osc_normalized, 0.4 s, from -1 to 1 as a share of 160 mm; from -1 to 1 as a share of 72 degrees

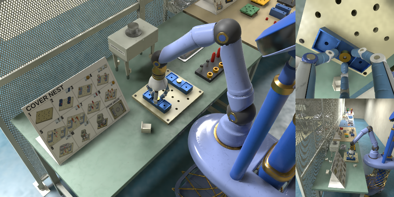R 443 77 61, 1 1 -100, -100 -5 -2, 33, tips 0 -24 146, 21 13 147, -21 12 147. Base. Camera -164 778 1146, 45 -47 -76, -72 -69 0

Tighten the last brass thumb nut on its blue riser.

[0.000, 0.000, 0.000, 0.000, 0.000, 0.000, 0.89, 0.000, 0.035, -0.010, -0.036, -0.019, -0.013, 0.051, -0.033, -0.013, 0.000, 0.000, 0.000]
